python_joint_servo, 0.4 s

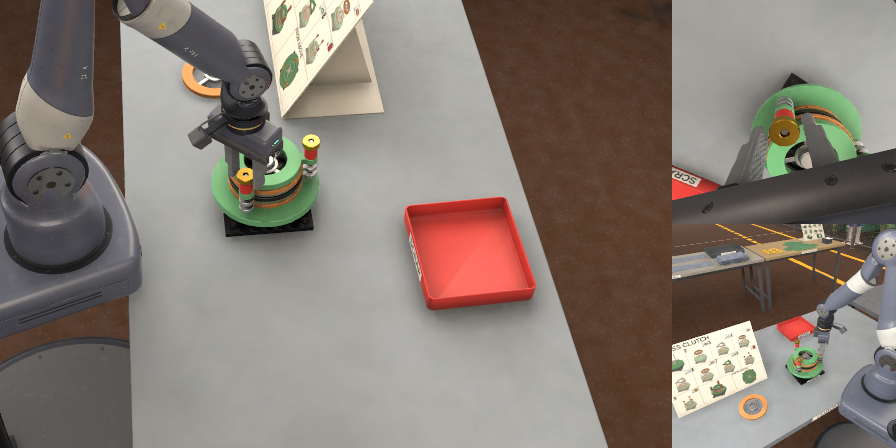R joints 4 22 118 0 40 145, 364 -21 945, 1 0 -100, -52 86 -1, 38. Torso joints 541. Base. Camera -95 -1137 2277, 31 56 -77, 90 -44 5
arm.servo_j([0.069, 0.388, 2.055, -0.005, 0.693, 2.535])
arm.gripper.move(0.038)
torso.move(0.541)
base.move(0.000, 0.000, 0.000)

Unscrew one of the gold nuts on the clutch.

arm.servo_j([0.069, 0.388, 2.053, -0.006, 0.696, 2.879])
